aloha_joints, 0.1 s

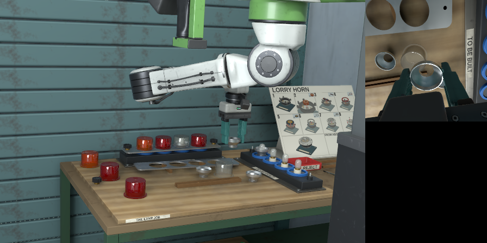R joints -44 76 90 120 -78 -97 -75, 670 -98 131, 0 0 -100, 0 -100 0, 49. Torso joints 484. Base. Camera -745 737 511, 89 -41 -20, -41 -91 5
[-0.775, 1.327, 1.577, 2.102, -1.355, -1.691, -1.314, 0.53, 0.484, 0.000, 0.000, 0.000]

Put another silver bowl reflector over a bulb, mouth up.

[-0.608, 1.320, 1.554, 2.043, -1.352, -1.697, -1.418, 0.47, 0.483, 0.000, 0.000, 0.000]
